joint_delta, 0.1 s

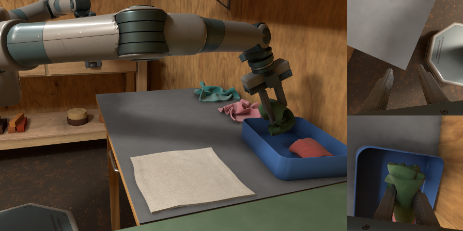R joints 106 55 -111 68 -93 64 -56, 779 -583 891, 41 -15 -90, 85 -31 43, 30. L joints 106 53 -88 135 104 -79 13, 443 168 940, 9 -24 -97, -94 -34 0, 50. Torso joints 567. Base. Camera 76 -1135 1203, 48 80 -35, 86 -51 3

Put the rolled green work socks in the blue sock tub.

R479490502478503482491499 B500500500
